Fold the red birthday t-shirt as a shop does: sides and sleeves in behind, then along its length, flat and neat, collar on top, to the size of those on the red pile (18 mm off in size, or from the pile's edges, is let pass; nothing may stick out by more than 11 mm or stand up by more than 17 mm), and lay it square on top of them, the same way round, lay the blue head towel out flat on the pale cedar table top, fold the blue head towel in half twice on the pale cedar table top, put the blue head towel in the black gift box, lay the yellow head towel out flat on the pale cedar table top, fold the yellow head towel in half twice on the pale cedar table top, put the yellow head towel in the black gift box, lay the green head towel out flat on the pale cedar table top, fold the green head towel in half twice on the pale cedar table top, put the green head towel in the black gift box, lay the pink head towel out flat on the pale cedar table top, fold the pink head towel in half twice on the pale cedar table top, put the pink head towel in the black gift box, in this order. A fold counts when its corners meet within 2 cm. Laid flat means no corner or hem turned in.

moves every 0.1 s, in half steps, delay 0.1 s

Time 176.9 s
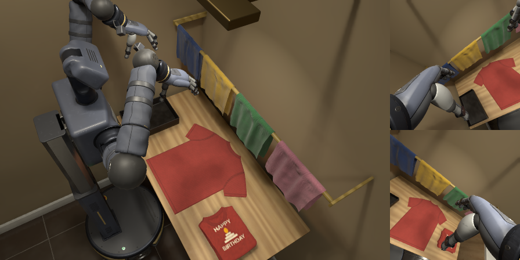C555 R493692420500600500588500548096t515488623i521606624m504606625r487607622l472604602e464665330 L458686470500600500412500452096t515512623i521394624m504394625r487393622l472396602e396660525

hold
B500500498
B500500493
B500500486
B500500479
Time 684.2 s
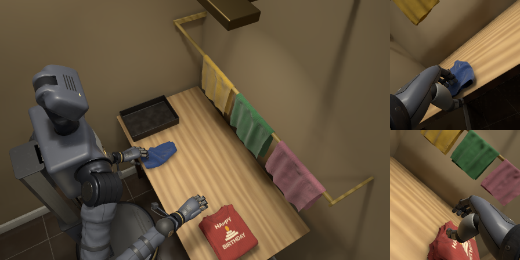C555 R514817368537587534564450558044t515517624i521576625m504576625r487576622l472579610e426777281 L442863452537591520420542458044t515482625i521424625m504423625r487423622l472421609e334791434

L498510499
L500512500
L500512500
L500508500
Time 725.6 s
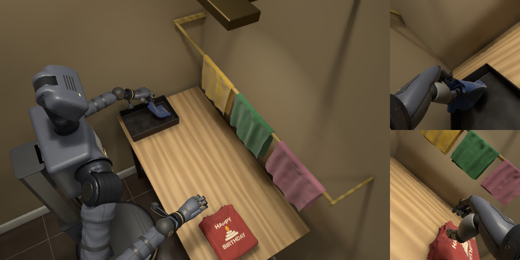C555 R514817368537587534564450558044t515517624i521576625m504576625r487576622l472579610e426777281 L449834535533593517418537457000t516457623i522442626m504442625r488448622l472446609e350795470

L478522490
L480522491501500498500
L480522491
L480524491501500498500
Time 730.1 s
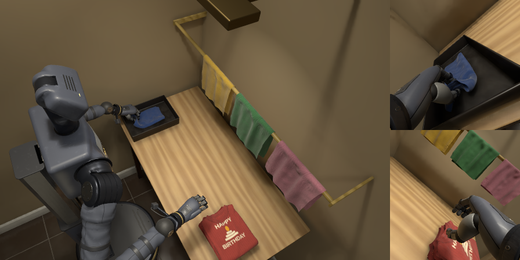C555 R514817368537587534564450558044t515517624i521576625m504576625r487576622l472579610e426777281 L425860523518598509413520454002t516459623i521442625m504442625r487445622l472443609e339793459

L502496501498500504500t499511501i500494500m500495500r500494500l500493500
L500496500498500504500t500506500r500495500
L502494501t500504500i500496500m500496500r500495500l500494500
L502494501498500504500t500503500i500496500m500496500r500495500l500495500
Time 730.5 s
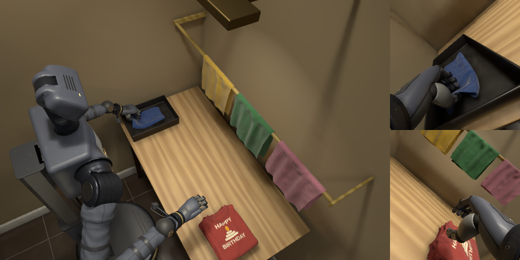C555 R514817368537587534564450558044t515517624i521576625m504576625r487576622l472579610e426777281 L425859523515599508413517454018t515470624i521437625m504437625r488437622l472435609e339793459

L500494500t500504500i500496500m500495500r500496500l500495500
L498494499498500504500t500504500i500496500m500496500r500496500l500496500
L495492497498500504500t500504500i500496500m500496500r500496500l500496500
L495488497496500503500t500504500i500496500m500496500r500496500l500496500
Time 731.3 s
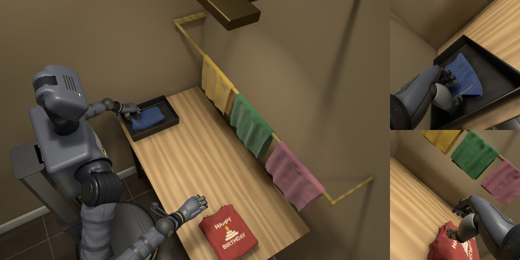C555 R514817368537587534564450558044t515517624i521576625m504576625r487576622l472579610e426777281 L424855522511599506412512453034t515477624i521429625m504428625r488428622l472426609e338792459

L498478499
L498476499
L498476499
L498474499t500501500i500499500m500499500r500499500l500499500
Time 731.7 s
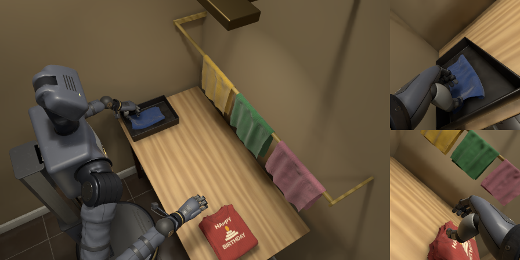C555 R514817368537587534564450558044t515517624i521576625m504576625r487576622l472579610e426777281 L424850522511599506412513453035t515478624i521428625m504428625r488428622l472426609e337791459

L498476499
L500478500t500501500i500499500m500498500r500499500l500498500
L503478499i500499500
L503478499t501501500i500499500r500499500
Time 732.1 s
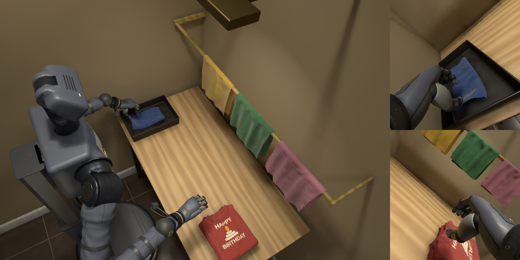C555 R514817368537587534564450558044t515517624i521576625m504576625r487576622l472579610e426777281 L423846522511599506412513453036t514479624i521427625m504427625r488427622l472425609e336791459

L504478500
L504478500t500501500i500499500r500499500
L504480500
L504484500
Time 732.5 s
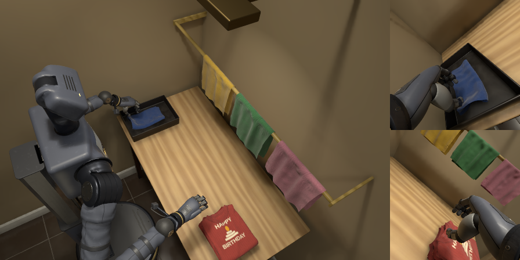C555 R514817368537587534564450558044t515517624i521576625m504576625r487576622l472579610e426777281 L424840522511599506412513454038t515480624i521426625m504426625r487426622l472424609e335790460

L504488502
L502492501
L500496500
hold
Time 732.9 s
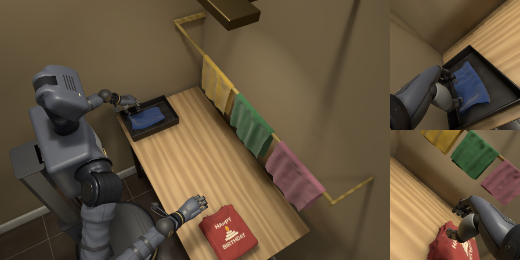C555 R514817368537587534564450558044t515517624i521576625m504576625r487576622l472579610e426777281 L425838522511599506412512453039t515480624i521426625m504426625r487426622l472424609e335790460

hold
hold
L506496501t500501500m500499500l501499500
L514490502499500502500i500499500r500499500
L522482504t500501500l500499500
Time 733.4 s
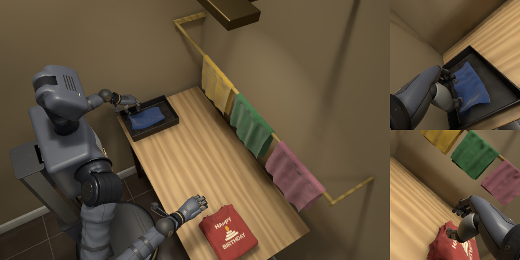C555 R514817368537587534564450558044t515517624i521576625m504576625r487576622l472579610e426777281 L426838522511599506412512453039t515480624i521426625m504426625r487425622l472424609e336790460

L531478505499500502500t500502500i500499500m500499500r500499500l500499500e527512513
L539476507499500502500r500499500
L542474509498500504500i500499500m500499500r500499500l500498500
L545476512498500504500m500499500r500499500
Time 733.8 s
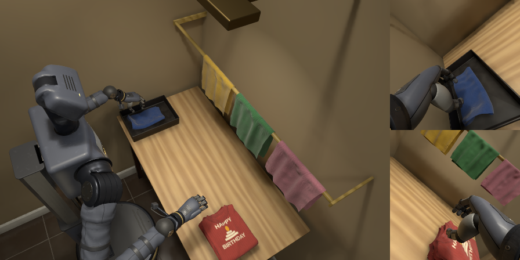C555 R514817368537587534564450558044t515517624i521576625m504576625r487576622l472579610e426777281 L434832523509600504412510453042t515482624i521425625m504425625r487424622l473422609e343793465

L546482515498500504500i500499500r500499500
L545488517498500504500
L546488519498500504500t500501500m500499500
L548490520497500505500
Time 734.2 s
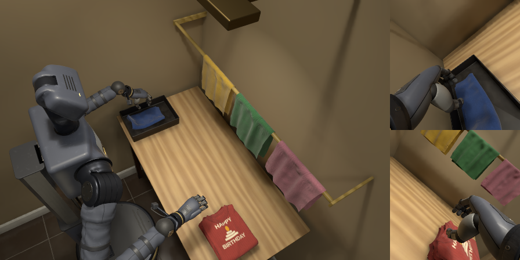C555 R514817368537587534564450558044t515517624i521576625m504576625r487576622l472579610e426777281 L442829526506600503412507453043t515482624i521424625m504424625r487423622l473421609e350794471

L548492520497500505500i500499500r500499500
L548494520497500505500
L548494520498500504500
L544494520498500504500
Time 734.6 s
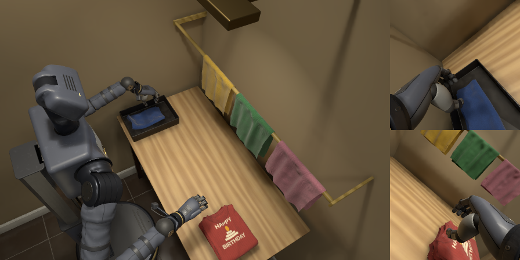C555 R514817368537587534564450558044t515517624i521576625m504576625r487576622l472579610e426777281 L452828531502600501412503453045t515483624i521423625m504423625r487423622l473421609e361795478

L536496517498500504500l500499500
L528498515
L520500509499500502500
L509500504
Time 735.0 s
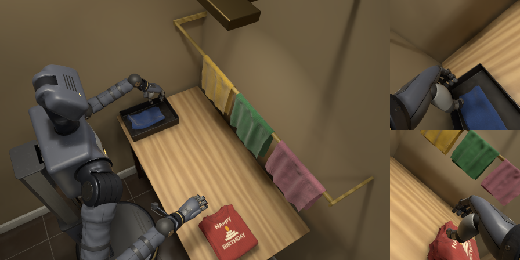C555 R514817368537587534564450558044t515517624i521576625m504576625r487576622l472579610e426777281 L459827535500600500412500453045t515483624i521423625m504423625r487422622l472420609e371794483

hold
hold
hold
L500500500
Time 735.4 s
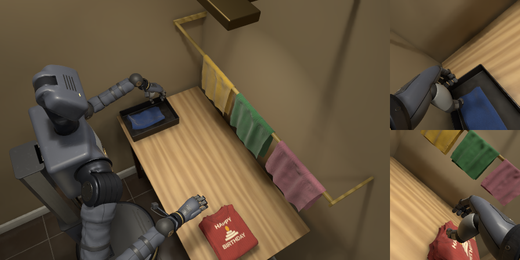C555 R514817368537587534564450558044t515517624i521576625m504576625r487576622l472579610e426777281 L460827535499600500412500453045t515483624i521423625m504423625r487422622l472420609e372793484

R501498503 L501498498501500498500
R500496504501500498500 L502496496503500495500
R501494507504502495500 L503492495504500491500
R501492512505502494500 L503486493506500487500
R501488516508500493500 L502482490508500484500
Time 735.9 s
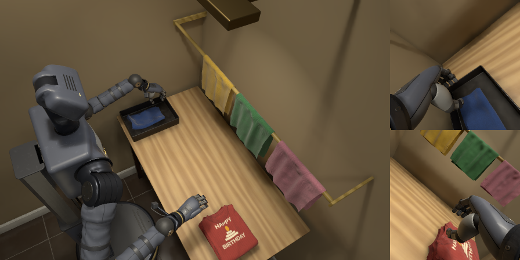C555 R515816369539585535564448557044t515517624i521576625m504576625r487576622l472579610e424779283 L461826534504600502412505453045t515483624i521423625m504423625r487422622l472420609e370794482

R502484519509500491500 L503480488509500480500
R504484520510502489500 L507478485512500479500
R503484521510502489500 L507476485512500479500
R501484521510502489500i500501500r500501500 L507478485510500478500
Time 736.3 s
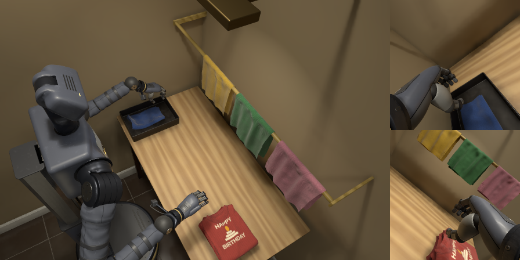C555 R515813373544581539560441554044t515517624i521576625m504576625r487576622l472579610e423781286 L462822532517598509413519454045t515483624i521423625m504423625r487422622l472420609e366796477

R503484521510502489500 L507480485510500478500e484512464
R503484521510500489500 L505480485513500477500e486512463
R503484521510500489500 L506478487513500477500e485510466
R504486520510502489500m500501500 L507478485510500478500
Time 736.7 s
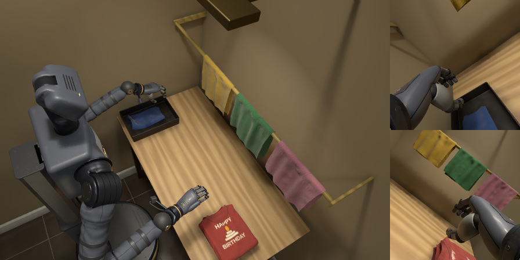C555 R516810378551574544556433549044t515517624i521577625m504576625r487577622l472579610e420785291 L464817529532593517418536456045t515483624i521423625m504423625r487422622l472420609e363799470

R504486520510502489500 L507480485510500478500
R503484521510500489500 L507480485512500479500
R503484521510500489500 L507480485512500479500
R504486520510502489500 L507480485510500478500
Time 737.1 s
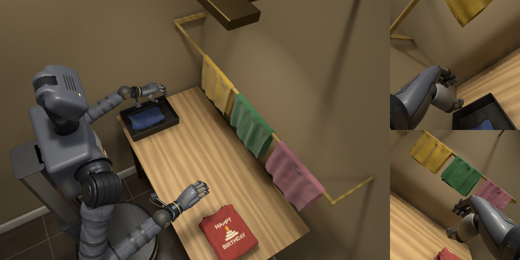C555 R517806383558565549550424542045t515517624i521577625m504577625r487577622l472579610e419789297 L467812526548584525426554461045t515483624i521423625m504423625r487422622l472420609e359800463

R503488517509502491500 L506484487508500482500
R500490513506500492500t500499500 L504488491507500485500
R499492511504500495500 L503492495505500489500
R501496507504500497500 L502494496
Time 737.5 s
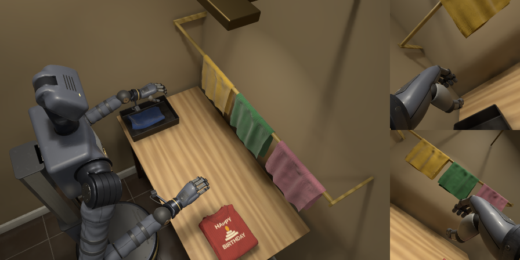C555 R518803387562559552545419538045t515517624i521577625m504577625r487577622l472579610e418791300 L468808524558576530433565464045t515483624i521423625m504423625r487422622l472420609e357800460

L501498498501500498500
hold
L500500500
hold
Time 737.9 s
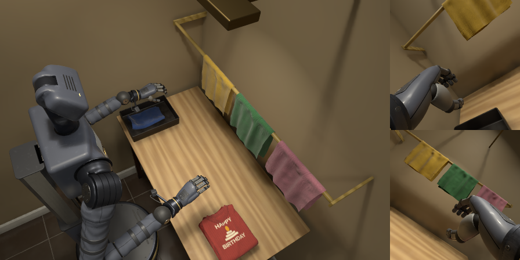C555 R518803387563557553544418537046t515516624i521577625m504577625r487577622l472579610e418792301 L468808524559574531434567465045t515483624i521423625m504423625r487422622l472420609e357800460

B504500505
B514500519
B525501535
L506506507 B531501542
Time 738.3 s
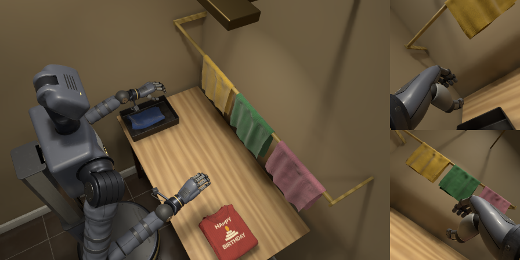C555 R520802393561557555542418538046t515516624i521577625m504577625r487577622l472579610e422791302 L466807527558574533436567463045t515483624i521423625m504423625r487422622l472420609e357800460

B526501534
L501502503 B514500518
L494494493
hold
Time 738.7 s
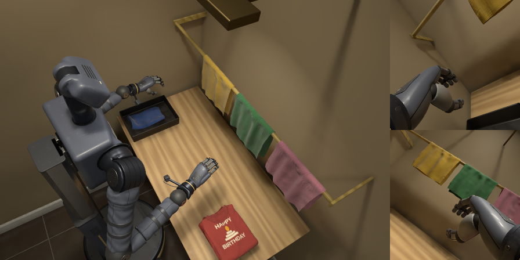C555 R528803410556558559540418542046t515516624i521577625m504577625r487577622l472579610e438792311 L463808540555575537439566457045t515483624i521423625m504423625r487422622l472420609e359800462

L495494491503500499500
L504502502
hold
hold
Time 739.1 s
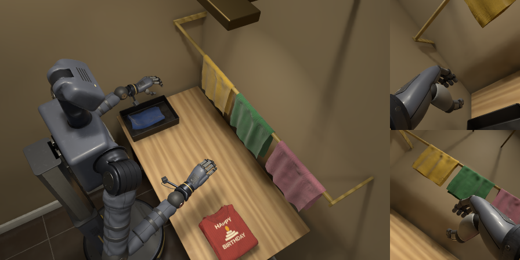C555 R528803409556558560540418542046t515516624i521577625m504577625r487577622l472579610e438791311 L462808539555574538439567458045t515483624i521423625m504423625r487422622l472420609e359800462

hold
hold
hold
hold
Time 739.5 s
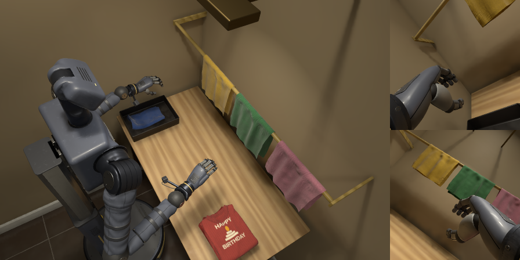C555 R527802408556557560539418542046t515516624i521577625m504577625r487577622l472579610e438791311 L462807538555574538439567458045t515483624i521423625m504423625r487422622l472420609e359800462

R503510504e500510500 L503512504e500510500
R500524500e500526500 L500526500e500524500
R498538499e500538500 L498538499e500538500
R498544499e500542500 L498542499e500542500
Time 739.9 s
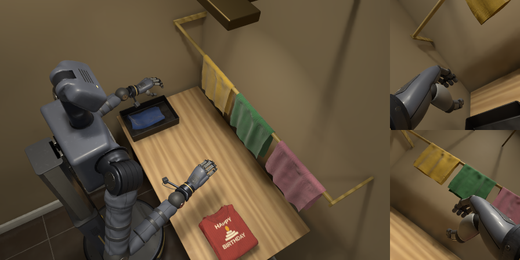C555 R527806409556557560539418542046t515516624i521577625m504577625r487577622l472579610e438794311 L462811538555574538439567458045t515483624i521423625m504423625r487422622l472420609e359802462

R500542500e500542500 L500540500e500542500
R502530501e500534500 L502530501e500534500
Re500518500 Le500518500
hold
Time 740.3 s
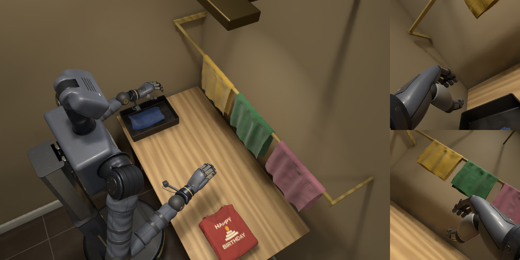C555 R527814409556557560540418542046t515516624i521577625m504577625r487577622l472579610e438802311 L462819539555574538439567458045t515483624i521423625m504423625r487422622l472420609e359811462

hold
hold
R500502500 L500502500
hold
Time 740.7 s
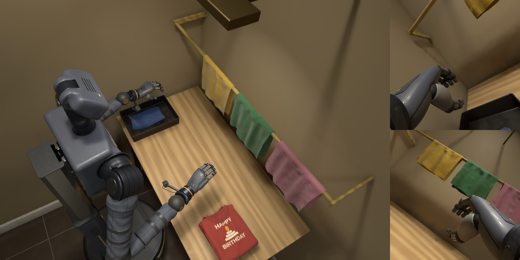C555 R527814409556557560539418542046t515516624i521577625m504577625r487577622l472579610e438803311 L462819538555574538439567458045t515483624i521423625m504423625r487422622l472420609e359811462

L504502502498500504500
L507500503494502508500t500499500r500501500l500501500
L513500506492502512500t501495500i500503500m500501500
L515504509490504517500t501500500i499500500m500499500r500502500l500502500
